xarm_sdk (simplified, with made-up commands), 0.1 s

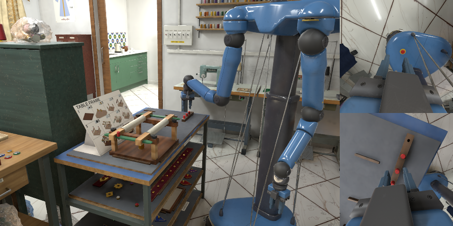R 53 -641 883, -13 -22 -97, -86 50 0, 37. L 175 213 567, 0 0 -100, 0 -100 0, 38. Base. Camera 1280 782 1436, -57 -76 -30, -80 60 0
right.set_servo_cartesian([52.9, -641.4, 883.2, 179.9, -15.0, -120.1])
right.set_gripper_position(337)
left.set_servo_cartesian([175.2, 212.6, 567.2, 180.0, -0.1, 0.0])
left.set_gripper_position(341)
base.move(0.0, 0.0, 0.0)

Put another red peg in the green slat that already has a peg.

right.set_servo_cartesian([53.6, -640.7, 861.0, 179.8, -15.0, -120.1])
left.set_servo_cartesian([175.0, 212.6, 567.2, 180.0, -0.1, 0.0])
base.move(0.1, 0.1, 0.0)
